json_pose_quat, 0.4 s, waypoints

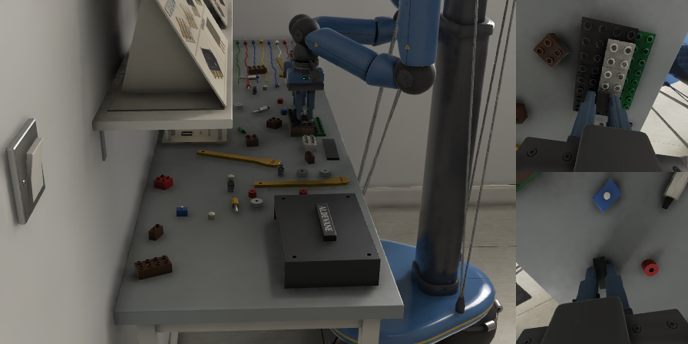R 289 -200 795, 0 0 -100, 94 -35 0, 15. L 300 24 835, 0 1 -100, -100 -1 0, 20. Base. Camera 501 1831 1505, -4 -91 -42, -100 4 -1
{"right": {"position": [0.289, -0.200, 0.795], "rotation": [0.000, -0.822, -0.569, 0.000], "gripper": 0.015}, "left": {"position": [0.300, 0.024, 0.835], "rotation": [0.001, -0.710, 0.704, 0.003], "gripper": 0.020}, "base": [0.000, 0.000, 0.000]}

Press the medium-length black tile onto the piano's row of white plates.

{"right": {"position": [0.288, -0.200, 0.795], "gripper": 0.000}, "left": {"position": [0.300, 0.024, 0.840], "gripper": 0.030}}
